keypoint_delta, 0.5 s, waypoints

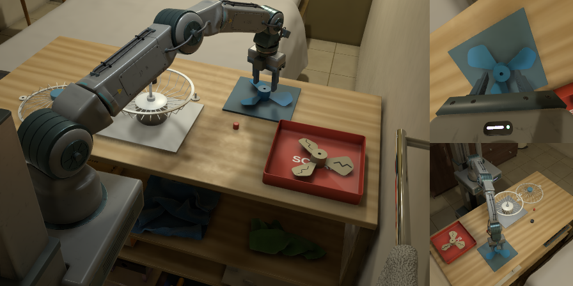R 191 753 1237, 7 99 8, 77 0 -64, 58. Base. Camera 816, 3 63 78, 100 -4 0

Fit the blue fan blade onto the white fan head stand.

R501518500500500501499500501
